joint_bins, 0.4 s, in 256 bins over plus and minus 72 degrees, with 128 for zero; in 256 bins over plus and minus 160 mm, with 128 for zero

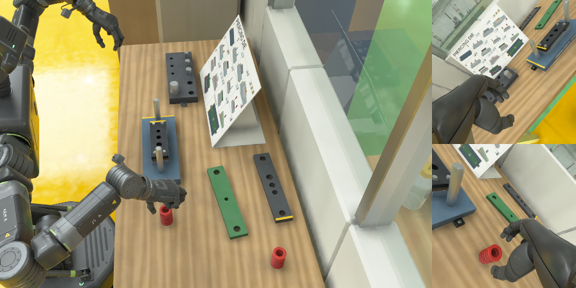R joints 124 86 -104 119 85 -64 20, 448 -364 88, 0 0 -100, 97 26 0, 59, tips 15 10 124, 24 84 125, 6 84 125, -10 40 67, -22 39 60. L joints 140 79 -93 126 105 -82 26, 374 273 220, 0 0 -100, -90 43 0, 32, tips 15 -23 124, 24 -70 125, 7 -70 125, -10 -40 66, -22 -39 60. Torso joints 197. Base. Camera 384 -1108 1163, 19 65 -74, 97 -26 1

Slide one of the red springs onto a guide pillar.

122 130 125 130 124 136 128 121 128 134 128 128 121 128 128 121 128 128 128 128 128 128 128 128 128 128 128 128 128 128 85 128 128 128 128 128 128 128 128 128 128 128 128 128 128 128 128 128 128 128
